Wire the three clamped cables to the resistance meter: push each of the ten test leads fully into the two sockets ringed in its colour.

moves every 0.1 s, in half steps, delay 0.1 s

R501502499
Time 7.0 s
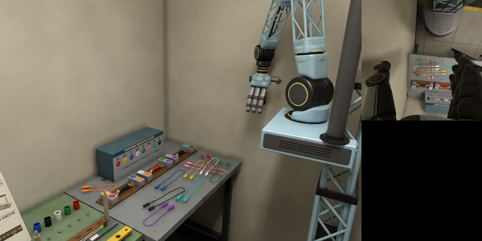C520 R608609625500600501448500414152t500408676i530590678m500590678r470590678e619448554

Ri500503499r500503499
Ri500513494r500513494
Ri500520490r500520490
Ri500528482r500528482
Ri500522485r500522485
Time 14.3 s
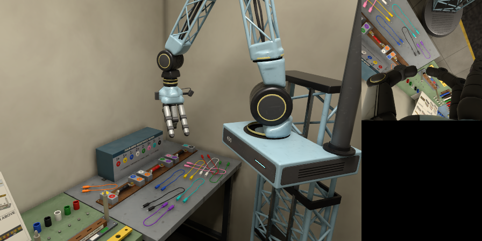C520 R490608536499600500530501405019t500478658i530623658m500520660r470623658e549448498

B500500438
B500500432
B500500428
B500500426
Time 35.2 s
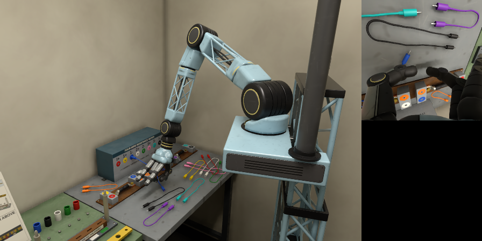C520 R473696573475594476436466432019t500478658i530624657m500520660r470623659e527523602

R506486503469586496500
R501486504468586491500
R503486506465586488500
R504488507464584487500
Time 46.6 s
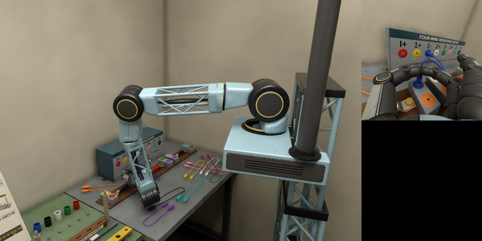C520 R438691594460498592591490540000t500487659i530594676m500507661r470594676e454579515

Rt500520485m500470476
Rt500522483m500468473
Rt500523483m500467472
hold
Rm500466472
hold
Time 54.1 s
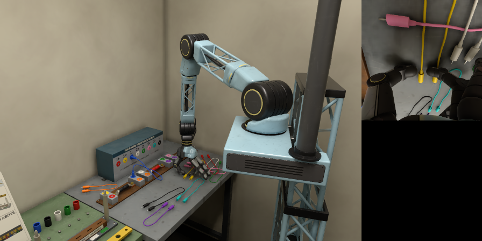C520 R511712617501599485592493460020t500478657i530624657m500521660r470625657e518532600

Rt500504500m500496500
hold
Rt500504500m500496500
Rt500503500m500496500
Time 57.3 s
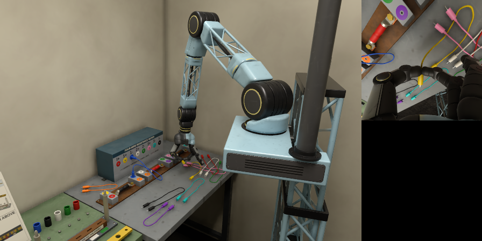C520 R504687615492600501596507526000t500488658i530602672m500509660r470607671e527507593

R476474492518428502500t500512493m500481488
R476476492518428500500t500512492m500480487
R475478493519428497500
R474480492517428495500t500513491m500479485
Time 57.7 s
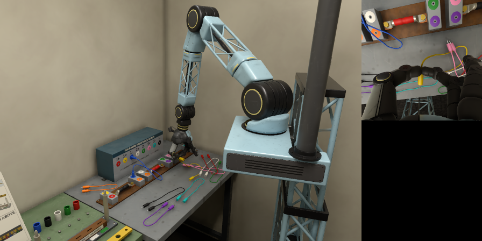C520 R499682613488599510568501573000t500488658i530606671m500509660r470611668e524501588

R474482492517428495500
R475484493517428492500t500514491i500499501m500477485r500502498
R474486492518428490500
R471488491518428490500t500515490i500498501m500476483r500502499e438494443
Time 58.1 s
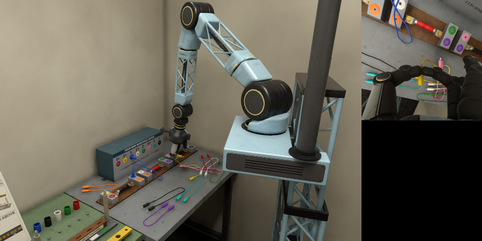C520 R493678612486598516521487597000t500488658i530606671m500509660r470611668e517498580

R471490491518428490500e436498442
R471492491518428487500t500517489i500498501m500475482e438500443
R469494493518428484500i500498501m500474481r500501499
R469496493515430484500
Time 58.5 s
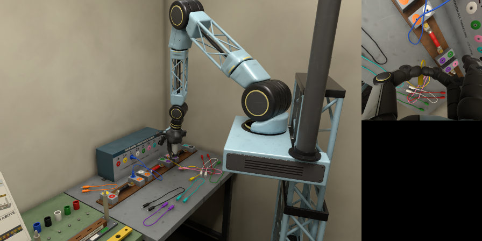C520 R488676610484597520474476594000t500488658i530604672m500508661r470612668e505497569

R469496493515430484500t500518487i500498501m500472479r500498501
R471496491515430484500i500498501r500496502
R469498490514428482500t500519487i500498501m500471478r500495503
R468498491512428481500t500519486i500498501m500470477r500494504
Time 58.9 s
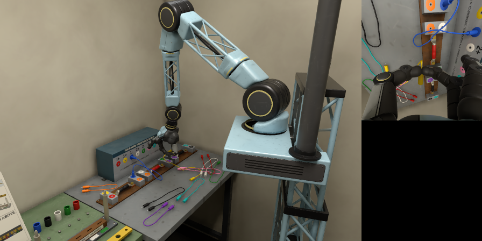C520 R481675608484596523424473559000t500489659i530602673m500509661r470610669e495498559

R469500493512430481500i500498501r500493504
R466500493512430481500t500520486i500498501m500469476r500495503
R464500490511430479500e472510463
R465500491508430479500t500521484i500498501m500468474r500497501e487506482
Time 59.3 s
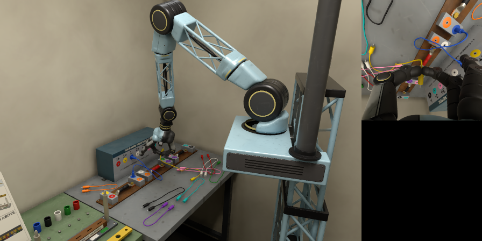C520 R474675607485596524402483509000t500489659i530600674m500509661r470603673e488500550

R466502493507432481500e504500504
R473502494505446485500t500522484i500497501m500467473r500497501e521494529
R479502492501462489500t500522483i500497501m500466472r500496502e541490554
R482500495500470492500e557488572
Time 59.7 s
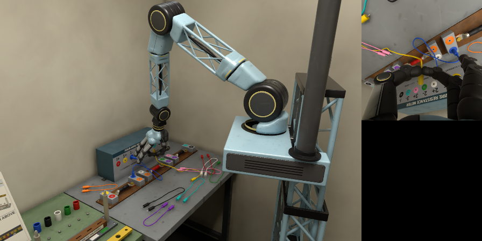C520 R467675605488597523406497465000t500489659i530598675m500509661r470600674e488501551

R480502496500470492500e567494583
R480502499499470493500e561502577
R475504493498464491500i500499501r500498501e561510580
R471504491498458489500e560520581
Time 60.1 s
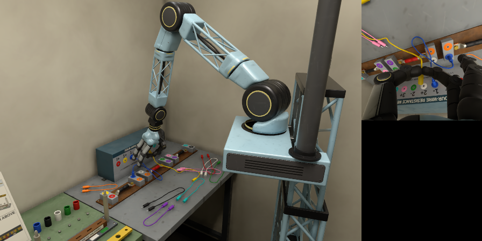C520 R463676604490597521418504443000t500489659i530595675m500509661r470596676e499500565

R469506493496456487500e553528573
R458512492494458487500e547546576
R444518489489462485500e539564578
R439528493487472485500e518578567
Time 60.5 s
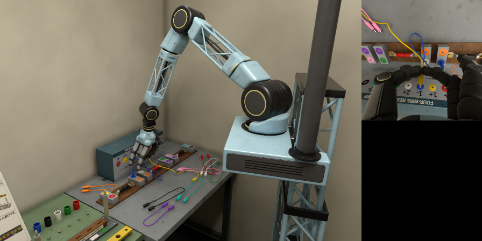C520 R456677602494598517440510421000t500489659i530595676m500509661r470595676e510506581

R442548501488486489500
R447560510493496495500
R455550519497498500500
R466528520
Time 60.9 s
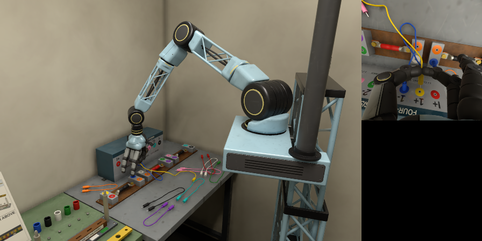C520 R444686602501600508452508413000t500489659i530595676m500509661r470595676e510523592

R482510510t500520485i500499500m500468475r500499500
Rt500518487m500471478
Rt500520485m500468475
R499500501500502500500t500522483m500466472
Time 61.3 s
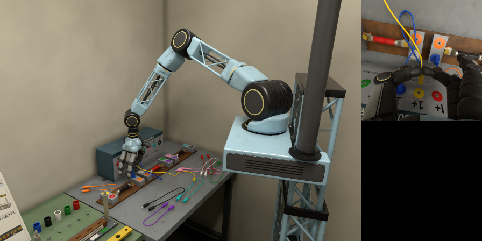C520 R440690605501600508452507412000t500489659i530594677m500509661r470594677e508529593

Ri500501500
hold
Rr500501500
hold
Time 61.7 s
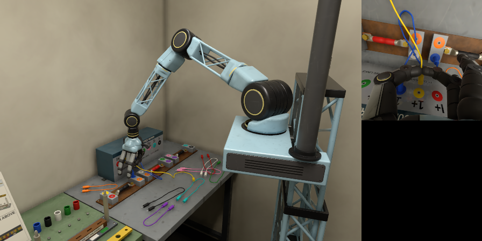C520 R440690605501600508452507413000t500489659i530594676m500509661r470594677e508529593

hold
hold
hold
R494500508
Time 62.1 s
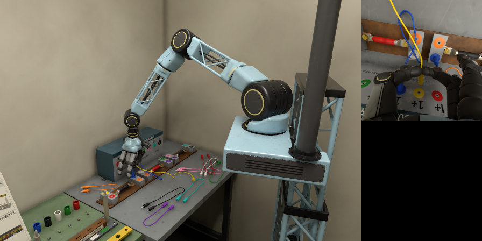C520 R440690605501600508452507413000t500489659i530595676m500509661r470595676e508529593

R487500515
R484502515501498499500
R487502512
R490500507500500500500t500519485i500498501m500469476r500498501
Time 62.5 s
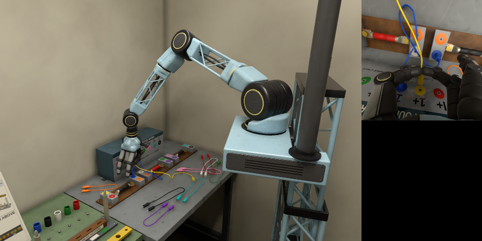C520 R438690607501600508452507413000t500489659i530595676m500509661r470595676e508531594

R493498507t500516488i500494502m500474481r500495502
R494500505t500513491m500478486r500494502
R494500503t500511492i500497501m500481488r500497501
R493494498t500514491i500502499m500478485r500501499
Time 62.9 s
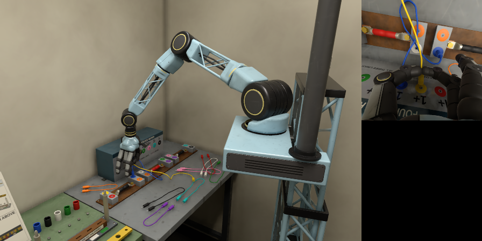C520 R436690608501600508452507412000t500489659i530590678m500509661r470591678e508532594

R493488495t500513492m500480487
R492482494t500515490i500503499m500477484r500503499
R489480494t500517488i500503499m500474481r500503499
R490484495t500519486m500471478
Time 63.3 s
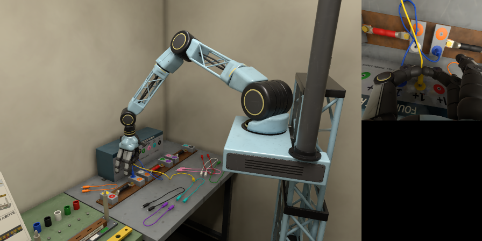C520 R435688608501600508452507412000t500489659i530592677m500509662r470592677e507531594

Rt500521484m500468475
Rt500523482m500466471
hold
hold
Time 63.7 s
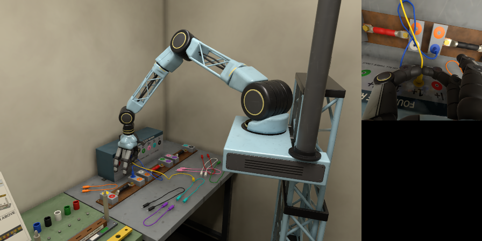C520 R434686607501600507452507412000t500489660i530593677m500508662r470593677e507530593

hold
hold
hold
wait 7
R494496503
